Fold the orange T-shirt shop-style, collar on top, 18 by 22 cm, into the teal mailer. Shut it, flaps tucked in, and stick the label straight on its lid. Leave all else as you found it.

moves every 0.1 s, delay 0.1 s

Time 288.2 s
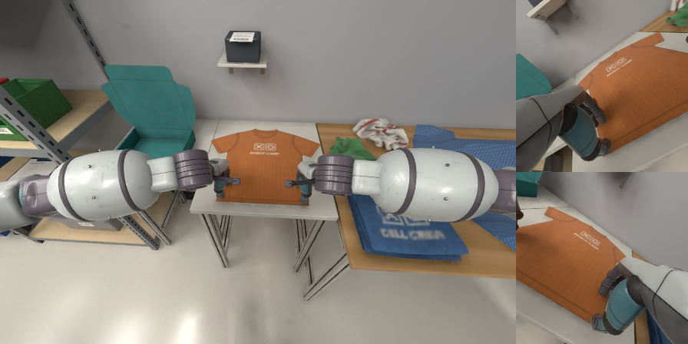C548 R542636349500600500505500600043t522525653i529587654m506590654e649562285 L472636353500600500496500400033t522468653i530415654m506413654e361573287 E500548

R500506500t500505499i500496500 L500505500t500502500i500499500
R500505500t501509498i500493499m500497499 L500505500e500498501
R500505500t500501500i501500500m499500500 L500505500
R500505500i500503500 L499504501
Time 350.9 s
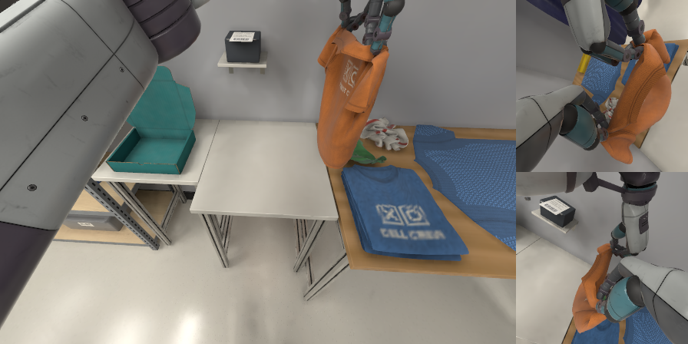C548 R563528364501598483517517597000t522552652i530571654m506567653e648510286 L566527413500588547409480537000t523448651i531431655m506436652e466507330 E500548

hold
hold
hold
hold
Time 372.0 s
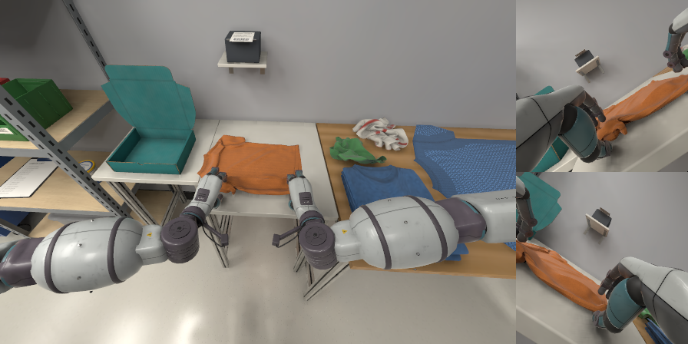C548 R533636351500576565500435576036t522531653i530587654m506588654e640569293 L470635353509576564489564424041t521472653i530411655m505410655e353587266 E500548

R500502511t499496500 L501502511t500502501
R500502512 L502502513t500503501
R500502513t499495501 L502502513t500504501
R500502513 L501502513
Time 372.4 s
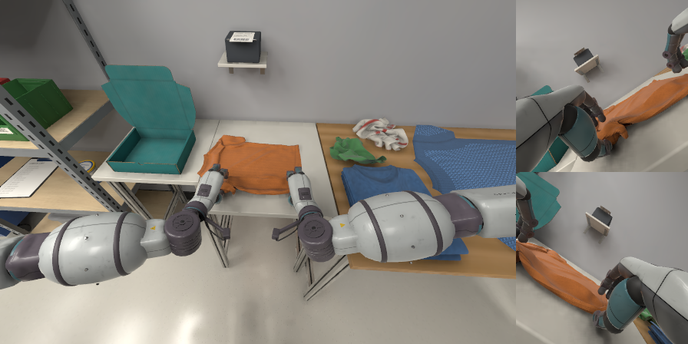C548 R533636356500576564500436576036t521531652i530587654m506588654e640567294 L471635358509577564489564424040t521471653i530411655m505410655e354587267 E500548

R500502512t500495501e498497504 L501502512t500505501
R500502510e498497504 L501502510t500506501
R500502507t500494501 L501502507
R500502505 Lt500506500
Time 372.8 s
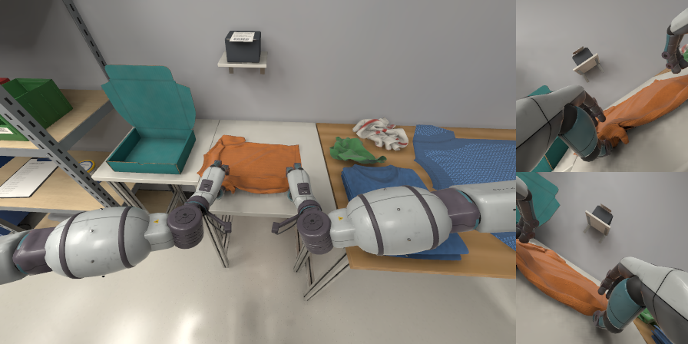C548 R533636360500577564500436577036t521531653i530587654m506588654e639566295 L471634361509577564489564424041t522472653i530411655m505410655e355587269 E500548

L500503502
R500503502t500494501
Lt500505501
Rt500498501i500499500m500499500 Lt500502501i500502500m500502500
Rt500500501m501500500 Lt500500501i500501500
Rt500506499i500496499m500498499 Lt500494499i500505499m500503499
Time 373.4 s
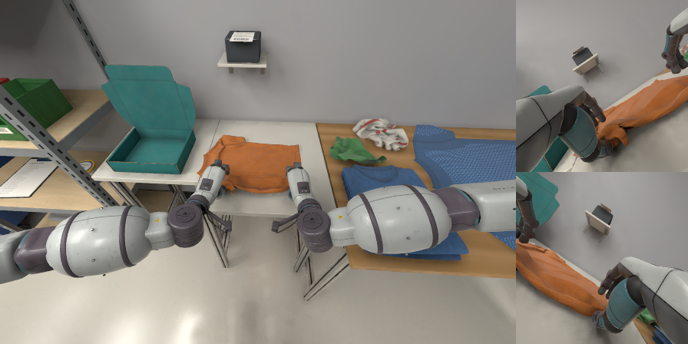C548 R533636360500577564500436577036t521531653i530587654m506587654e639566295 L471634362509577564489564424040t522472653i530412655m505411655e356587270 E500548

R500502501t501511497i500492498m500496499 Lt501489498i500508499m501505499
Rt501509498i500493499 Lt500499500i500501500m500502500
R500500500t501510498i500493499m500495500 L500500499
R500501499 L500500498t500498500i500501500m500501500
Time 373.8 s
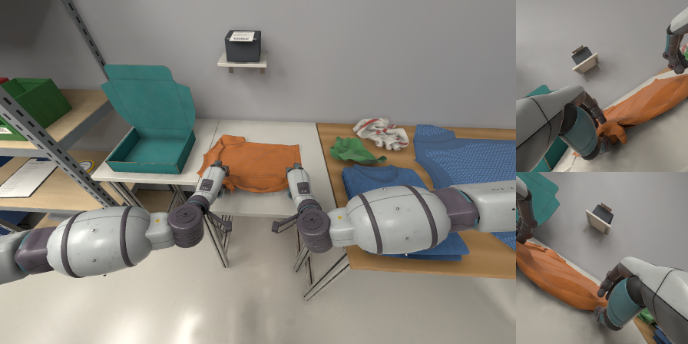C549 R533636360500577564499436577020t523541651i530579653m506584653e639566295 L471635362509577564489564424030t522466653i530416654m506415654e356587269 E500548

R500501498t499492502i500503501m500500501 L499501498t499500500i500502500m500502500
R500502498t499494502i500504502 L499502498t500495499i500503499m500502499
Rt500503500i500498500m500498500 L500502499t499501500i500499500m500501500
R500502499t501513497i500492498m500495499 L500502499t500498501i500502501m500504501
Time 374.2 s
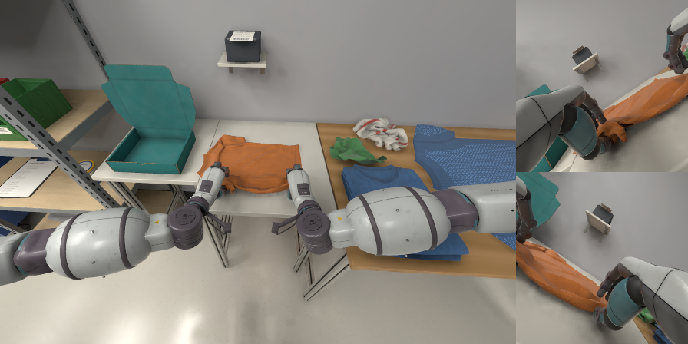C548 R533637359500576564499436576023t522538652i530580654m506582654e639567295 L471636361509577564489564424027t522465652i530418654m506417654e355588269 E500548

Rt499498501i500501500m500500501 L500502499m500504501e501498501
R500502498t499495502i500501502m500498501 L500502498t500498501i500504500m500505500e500498501
Rt499494502i500504502m500501501 L500502499m500501499
R500503498t501509498i500494499m500496499 L500503498t501490497i500508498m500504498
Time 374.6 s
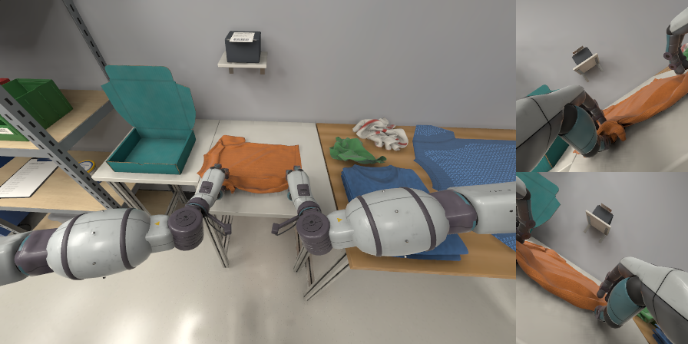C548 R533638359500576564499436576017t521541653i530578655m506580655e639567295 L471636361509576564489564424021t521462653i530420655m506421655e355587269 E500548

R500502499t502520494i500487496m500492497 L499503499t502482494i500513496m500507497
Rt502521493i499486495m500492497 L500503499t503475491i499517495m501510497
R500502499t502518492i499488495m500492497 L500502499t502482493
R500502499t502516493i499488495 L500501498
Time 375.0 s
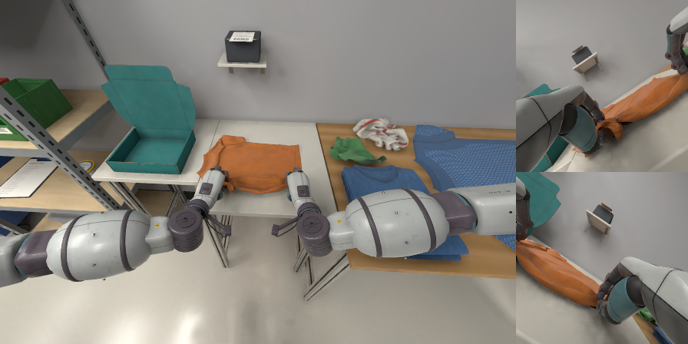C548 R533638359500576564499436576000t522553650i530571653m506572652e639568295 L471637360509577564489564424001t523450650i529428653m506428652e355588268 E500548

R500502499i500488496 L499501498t502484494i500513496m500504499
R500501499t502516494 L500502498t502483494m500505499
R500502498i500487495m501496499 L500502498t502482493i500514495
R500502498t502517493i500486495 L500502498t502481493i500515495m500506499
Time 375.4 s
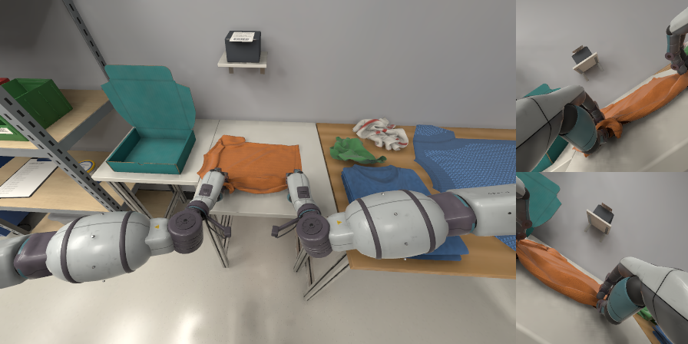C548 R533639358500576564499436576000t522553650i530572653m506571652e639568294 L471638359509577564489564424000t523450650i529428653m506430652e355588268 E500548

Lm500506498
R500500499t502517493m500495499 L500501499i500516494
Ri499485495 Lt501480492i499517494m500505498
hold
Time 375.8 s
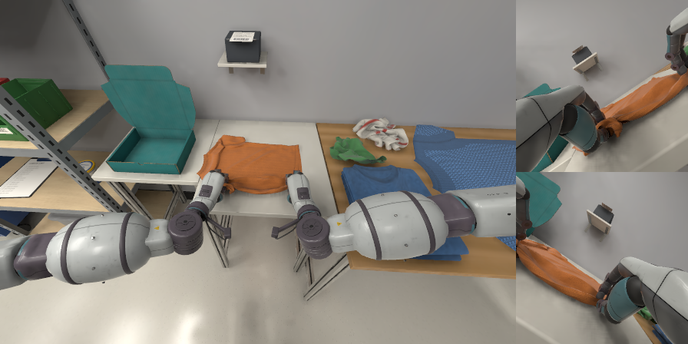C548 R533639357500577564499436577000t523554650i530571653m506570652e639569294 L471638359509577564489564424000t523450651i530429654m506432652e355588268 E500548

Rt502518493 Lt501479492m500505498
Rt502519492i499485494m500495498 Lm500505498
Ri499484494 Lt502478491i500517493m500506498
Rt502519492 Li500518493
hold
Rt502520492 Lt501478491
Lm501505498
R500499500 L500498500
R500496499i500483493m501495498 L500496499t501477491i498519493
R500493498 L500492498
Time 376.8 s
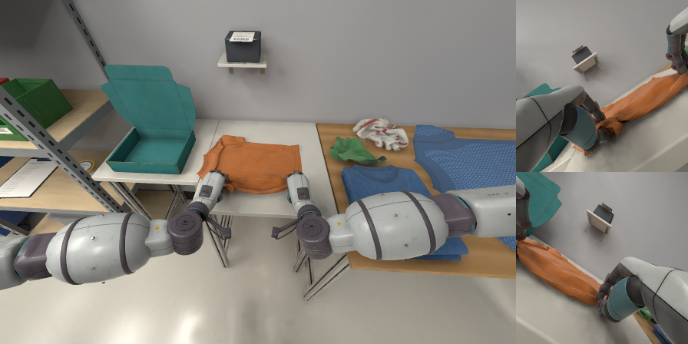C548 R533639357500576564499436576000t522554651i529571654m506568652e639569294 L471638359509577564489564424000t524450652i531429654m506435653e355588268 E500548

R500491496e502493501 L500490497
R500489496t502520491 L500488497t502476490m500506497
R500489496 L500487497i500520492
R500490496498500500500 L499487497499499500500
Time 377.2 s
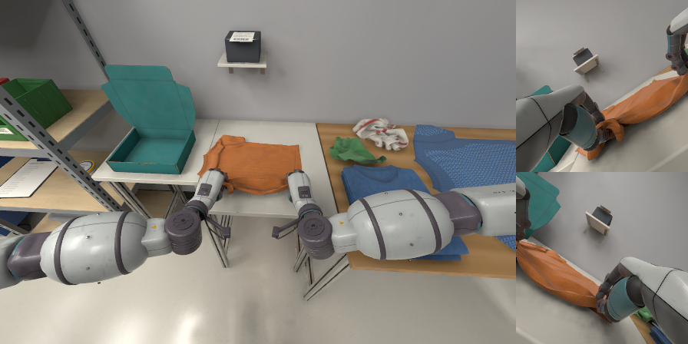C548 R533636356500576565499435576000t523554651i530571654m506568653e639566294 L471634357509577564489564424000t523450652i529429655m506435653e354587267 E500548

R500489496497500500500 L500486496497499500500e497490504
R500488496495500500500 L500485495495500501500
R500487495493500500500 L499484495493500501500
R500487495491500500500 L498482494491500501500
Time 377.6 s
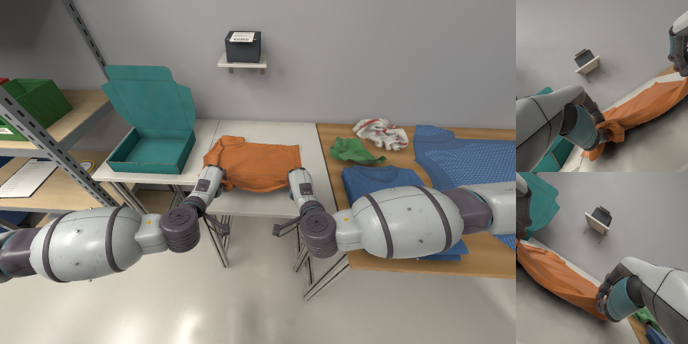C548 R533631354500579561500439579000t523554651i530571654m506568653e641564293 L471629356508579561489562422000t523450652i529429655m506435653e353584268 E500548

R500486495490500500500e504482501 L498482494490500501500
R500487495489500500500e505480501 L498482495489500501500
R500488496489500500500 L498483495489500502500
R500489497490500500500 L498485496490500502500
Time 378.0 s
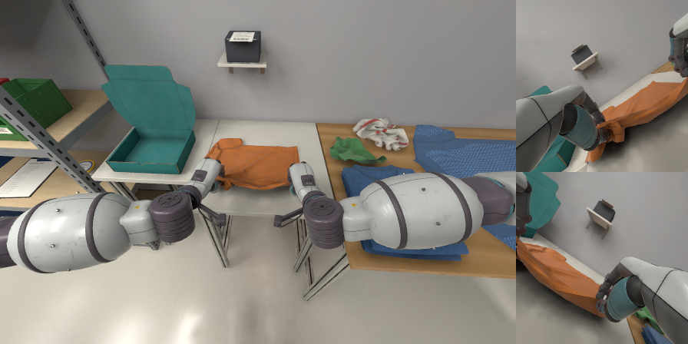C548 R533626352500587550499450587000t523554651i530571654m506568653e643557293 L470622353507586550489550414000t523450652i529429655m506435652e351577270 E500548

R500491497491500500500 L499488495491500501500
R500493497494500500500 L499491497493500500500
R500495498496500500500 L499493498496500501500e499490505
hold
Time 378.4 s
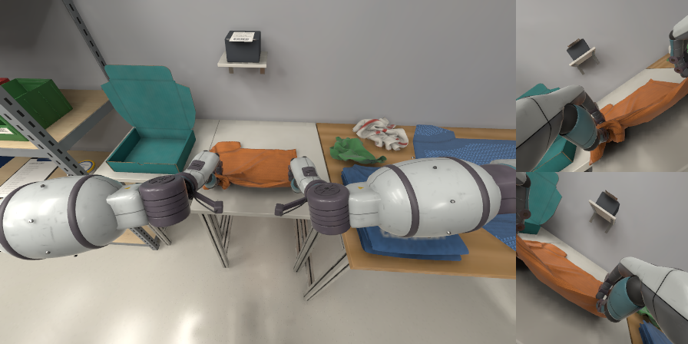C548 R533623350500592539500461592000t523554651i530571654m506568653e645552293 L469617351506592539488539409000t523450652i529429655m506436652e350572272 E500548

L500499500499500500500
hold
hold
hold
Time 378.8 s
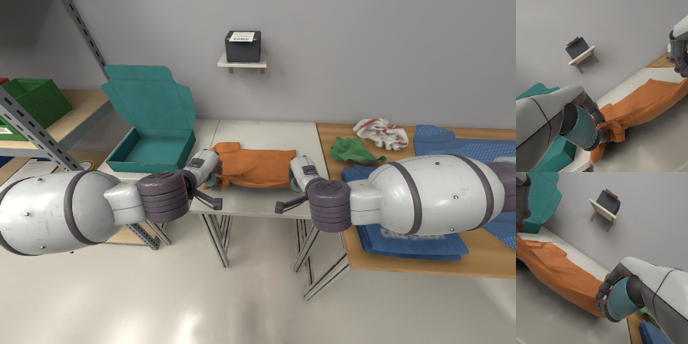C548 R533622350500593538500462593000t523554651i530571654m506567653e645551293 L469617350505593537487537408000t523450652i529429655m506436652e350570273 E500548

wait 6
R500500502498500500500 L500500502498500500500
R500500504495500500500 L500501504496499501500
R500501507492500500500 L500502507494499501500
R500503509490500500500e497487505 L500504509491499501500
R500503511488500500500 L500504511489498501500
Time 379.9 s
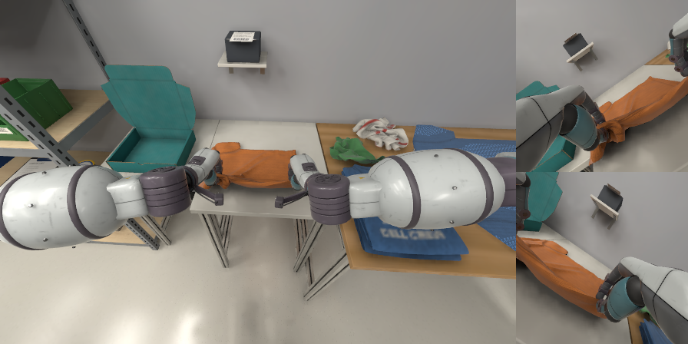C548 R533623351500595532499468595000t523554651i531571654m506567652e645550293 L469617352504594532488533406000t523450652i529429655m506436652e351570275 E500548

R500502512486500500500 L500505512488498501500
R501504512486500500500 L501505511488499501500
R501504512487500500500 L500505511488499501500
R501504512487500500500 L500505511489498501500
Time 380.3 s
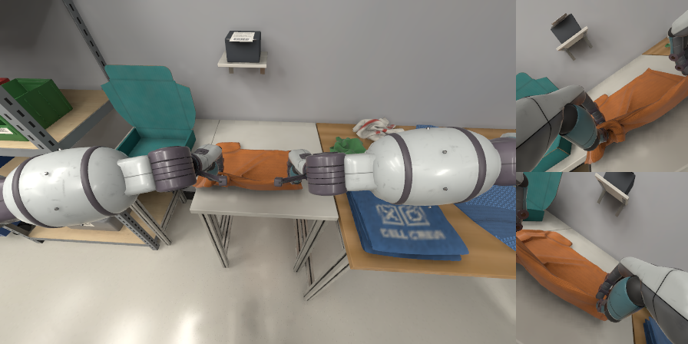C548 R533625355500599514499486599000t523554651i531571654m506567652e643545296 L469620355502599517489517402000t523450652i529429655m506436652e355568281 E500548

R500504512488500500500e493490508 L500506511489498501500
R500505512488500500500e492490509 L500507511489499501500
R500506512488500500500 L500508511489499501500
R500506513488500500500 L500508511490499501500e510496514
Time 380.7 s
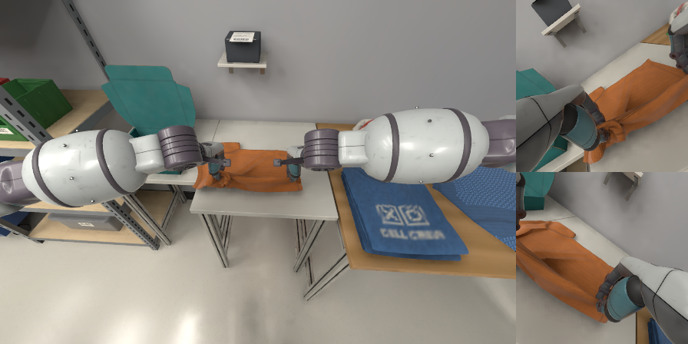C548 R533627359501600496499504600000t523554651i531571654m506567652e640541299 L469622359501600501491501400000t523450652i529430655m506436652e358567287 E500548

R500507513488500500500 L500508511491499501500
R500507512489500500500 L500508510491499501500
R500507512490500500500 L500509509492499501500
R500508511491500500500 L501509509493499500500
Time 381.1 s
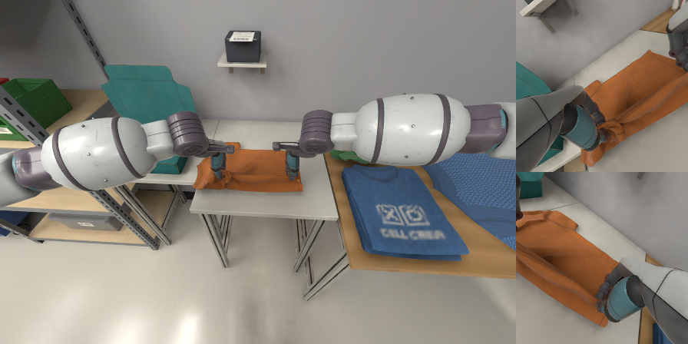C548 R533630363501598479499521598000t523554651i531571654m506567652e636540303 L469626363499599487493487401000t523450652i529430655m506436652e363566292 E500548

R501509511491500500500 L500509509493499500500
R500509510491500500500e489500509 L499509509494498500500
R500509510492500500500e489500509 L500510508495499501500
R500507508494500500500 L500509506496499501500
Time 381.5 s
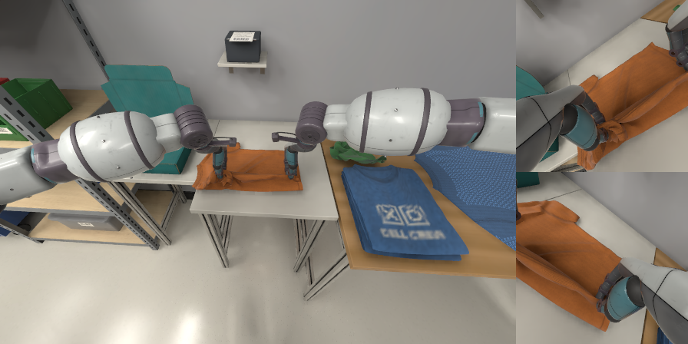C548 R533633367501594466499534594000t523554651i531571654m506567652e631540307 L469630366499597477495477403000t523450652i529430655m506436652e366567296 E500548

R500505505496500500500 L500506504497499500500
R500501503
L500500500
hold
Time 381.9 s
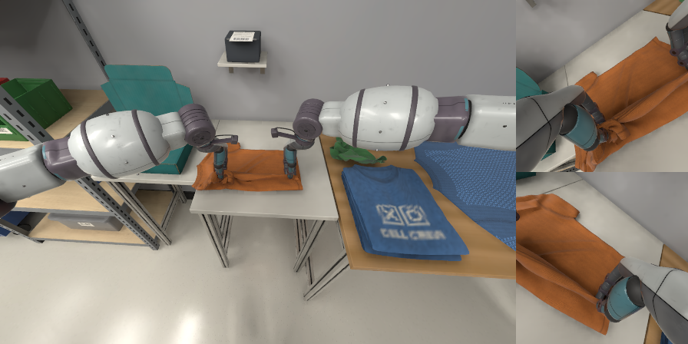C549 R533635369501591460499540591000t523554651i531571654m506567652e629541309 L469632368499596472496472404000t523450652i529430655m506436652e368568297 E500548

hold
hold
R501499499 L500499498501500500500
R501498497501500500500 L500498496503500500500
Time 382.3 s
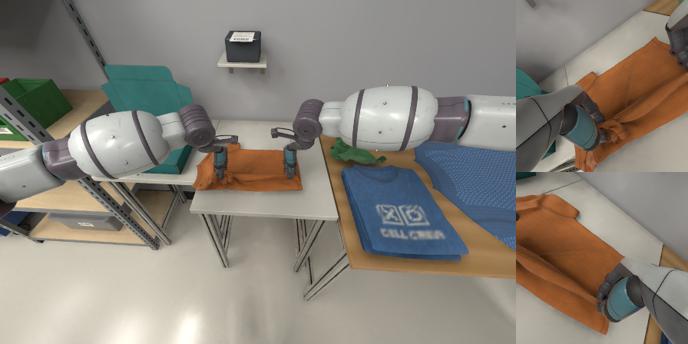C548 R533636369501592460499540592000t523554651i531571654m506567652e629541309 L469632368499596473496473404000t523450652i529430655m506436652e368568297 E500548

R500496494503500500500 L500495492505500500500
R500494492505500500500 L499494488506500500500
R500494491505500500500 L499493486506500500500
R500495490505500500500 L499494486506500500500
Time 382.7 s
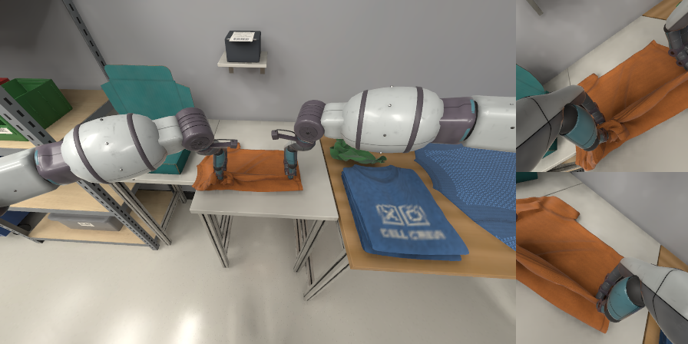C549 R533634367501593463499537593000t523554651i531571654m506567652e631540307 L469631365499598479496479402000t523450652i529430655m506436652e366568295 E500548

R500496491 L500495487505501500500e491496492
R501498492502500500500 L499497489503500500500
R501500493 L500499491
R501502493 L500502491500500500500
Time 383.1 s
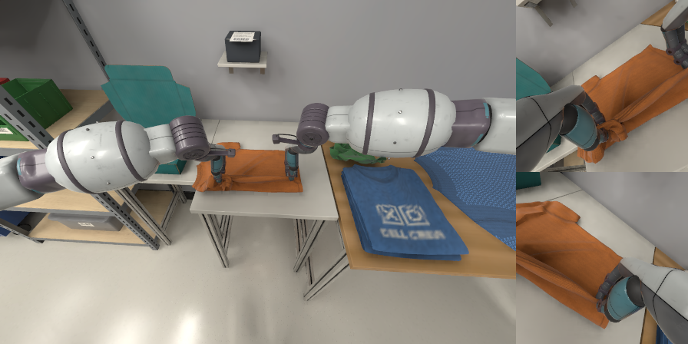C548 R534632364501595469499531595000t523554651i531571654m506567652e634540305 L468628360499599486495486401000t523450652i529430655m506436652e362567291 E500548

R500503494 L500504492
R500504495e501500499 L500505492
R500505495e500499500 L500505493
R501504496 L500505494
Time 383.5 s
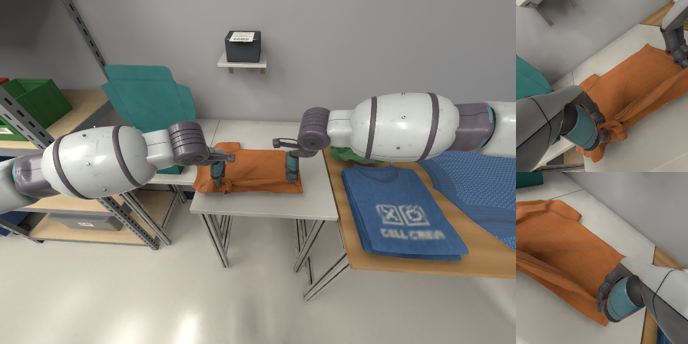C548 R534634361501595469499531595000t523554651i531571654m506567652e634541304 L468630357499599486495486401000t523450652i529430655m506436652e361568290 E500548

R501504496 L500504495
R500502498 L500502497
L500501499
L500501500
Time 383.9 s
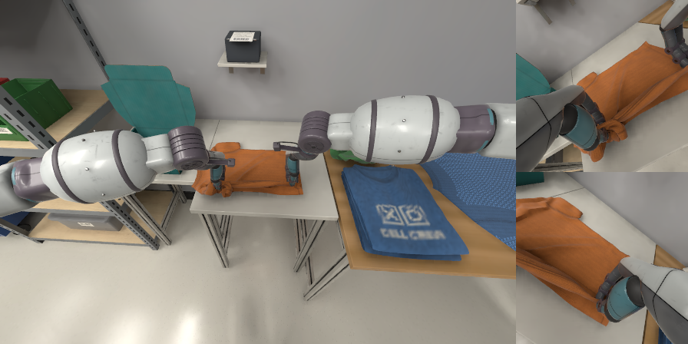C548 R534635360501595469499531595000t523554651i531571654m506567652e635541304 L468631355499599486495486401000t523450652i529430655m506436652e361568289 E500548

R500500500
hold
hold
R500498499502500500500 L500497499501500500500
R500495497503500500500 L500494499
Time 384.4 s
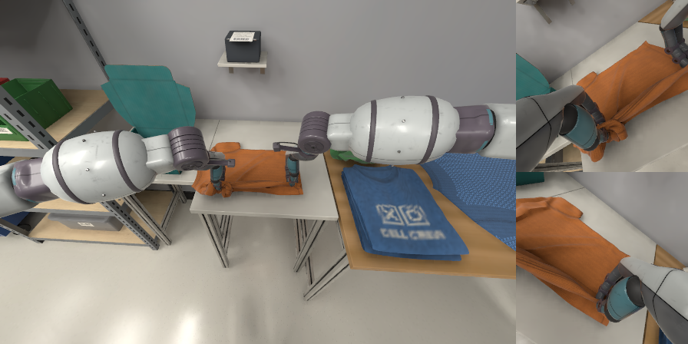C548 R534635360501595469499531595000t523554651i531571654m506567652e635541304 L468631355499599486495486401000t523450652i529430655m506436652e361568289 E500548

R501491495505500500500 L500489498503500500500
R501488493506500500500 L500486498504500499500
R500486491508500500500 L499483497505500499500
R500485489509500500500 L499482496505500500500
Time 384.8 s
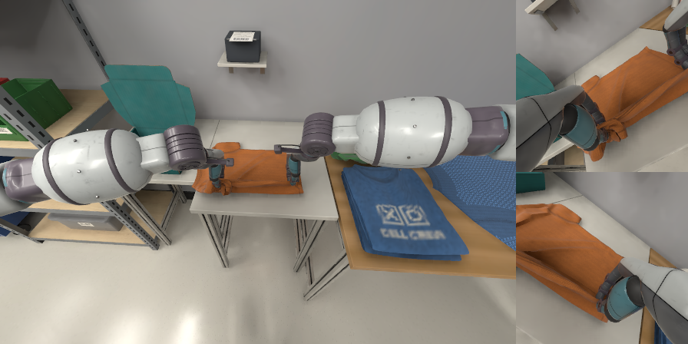C549 R534631358501597476499524597000t523554651i531571654m506567652e637540302 L468627354500600491495491401000t523450652i529430655m506436652e360567288 E500548

R500485489510500500500 L499483496506500500500e495492496
R500487488510500500500 L500485495506500500500
R501491488509500500500 L499488496506500500500
R501495488508500500500e505500494 L500493495506500500500
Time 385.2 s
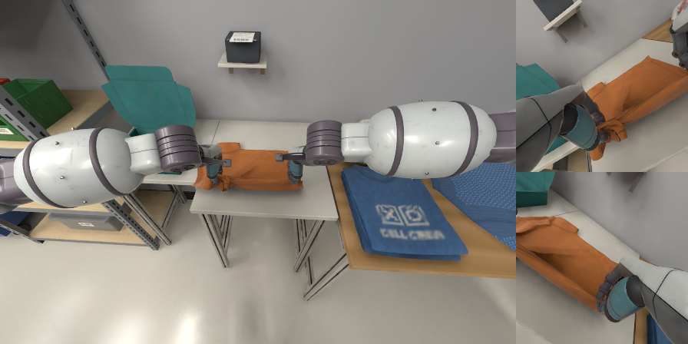C548 R534625354500600491499509600000t523554651i531571654m506567652e641539298 L468620353500600499495499400000t523450652i529430655m506436652e357565286 E500548

R500499489508500500500 L499498494506500500500
R500502489508500500500 L499503491506500500500
R501506487507500500500 L499506488506500500500
R501508486507500500500 L500509486506500500500
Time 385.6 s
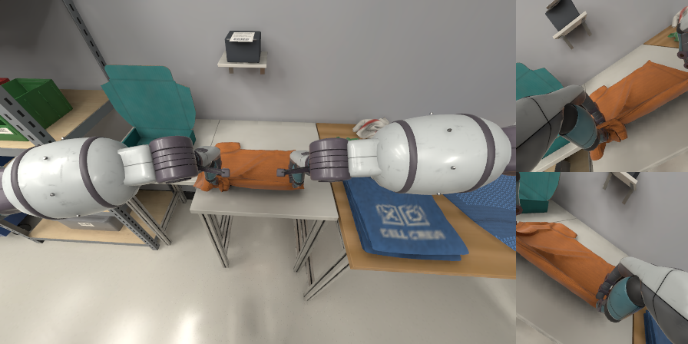C549 R534625350500600502499498600000t523554651i531571654m506567652e644540295 L468620350500600508495508400000t523450652i529429655m506436652e356566283 E500548

R500509486507500500500 L500511484506500500500
R500510487507500500500 L500513484506500500500
R500510488507500500500e501512497 L500513485506500499500
R500512488507500500500e500511499 L500513487506500500500e496507491
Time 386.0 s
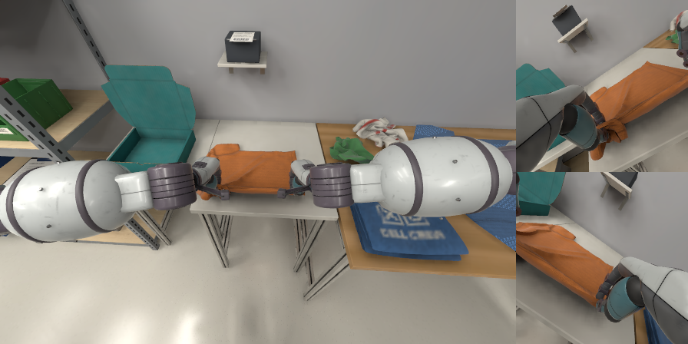C548 R534628345500599512499488599000t523554651i531571654m506567652e645546293 L468624344501599517495517401000t523450652i529429655m506436652e354570279 E500548

R500512489507500499500 L500514488506500500500
R501512490507500500500 L500514489506500500500
R501512491508500500500 L499516489506500500500
R501513491508500500500 L499516490506500500500
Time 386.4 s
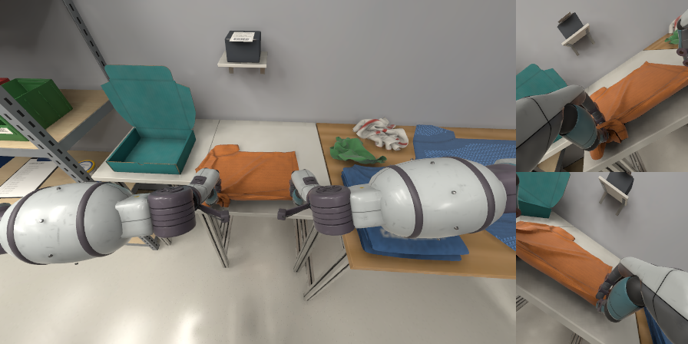C549 R535633341500597522499478597000t523554651i531571654m506567652e645551292 L468629340501597525496525403000t523450652i529429655m506436652e352574275 E500548

R500513492507500500500 L499516491506500500500
R500512493506500500500 L500515492505500500500
R500509495505500500500 L500511494504500500500
R500506496504500500500e498505501 L500507496
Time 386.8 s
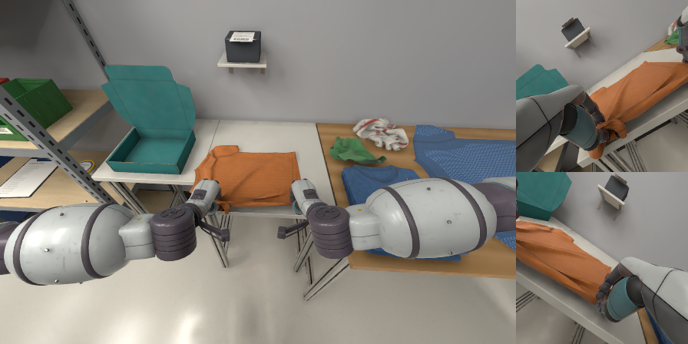C548 R535637338500595532499468595000t523554651i531571654m506567652e645558291 L467635336501595532496532406000t523450652i529429655m506436652e352579271 E500548

L500504498501501500500
hold
hold
hold
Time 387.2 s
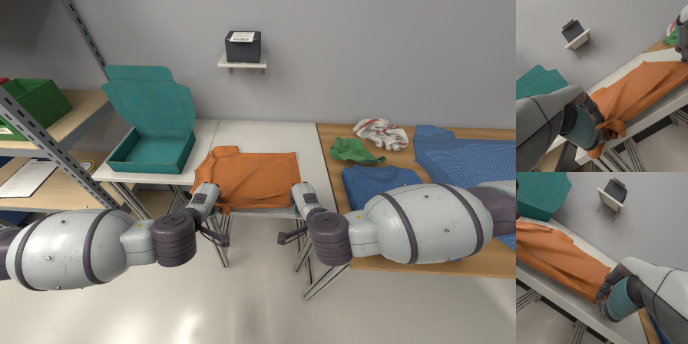C548 R535639337500594534499466594000t523554651i531571654m506567652e645559291 L467637336501594534495534406000t523450652i529429655m506436652e352580269 E500548

hold
Rt502517493i499484494m500496498 Lt502478491i500518493m501505498
Rt500507497i499490497m500499500 Lt500489496i501511496m501500500
Rt499495502i499497500m499503502 Lt499501500i501503499m500495501
Rt499491502i499500500m500504502 Lt499505501i501500500m500494502
Rt499491502 Lt498505501m499494502
Lt499504501m500497501
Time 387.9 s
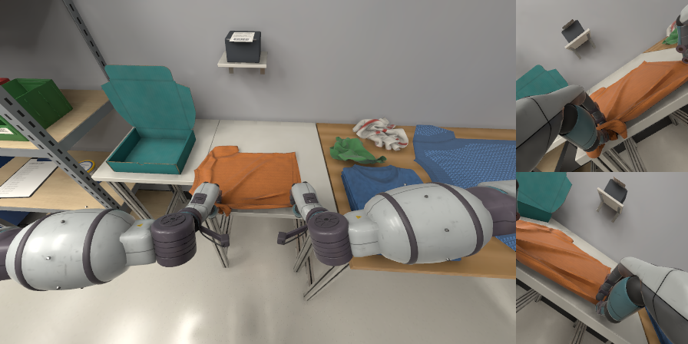C548 R535639337500594534499466594002t522548653i530570654m506570654e645559291 L467637336501594534495534406003t522453653i530429655m506430654e352580269 E500548

R500500499t500496500i500503500m500503500 L500499499t499505500i500497500m500497500
Rt500498500 Lt500503500
R500499499t500497500i500504500m500504500 L500499499
R500498498t500497500i500504500m500504500 L500499499t500503500i500496500m500496500
